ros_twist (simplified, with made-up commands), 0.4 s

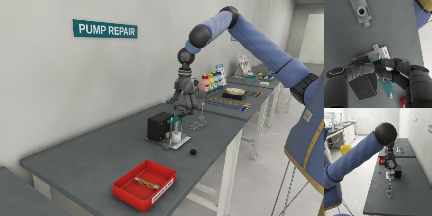R 695 -87 947, 0 0 -100, -61 79 0, 12, tips 0 -18 157, 15 17 159, -15 15 159. Camera 715 891 1289, 7 -95 -31, -99 -9 4

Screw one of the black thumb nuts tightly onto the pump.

twist: {linear: {x: -0.008, y: -0.001, z: -0.001}, angular: {x: 0.00, y: 0.01, z: -1.82}}
gripper: {position: 0.000}
thumb: {thumb_x: 0.000, thumb_y: 0.000, thumb_z: 0.000}
index: {index_x: 0.000, index_y: 0.000, index_z: 0.000}
middle: {middle_x: 0.000, middle_y: 0.000, middle_z: 0.000}
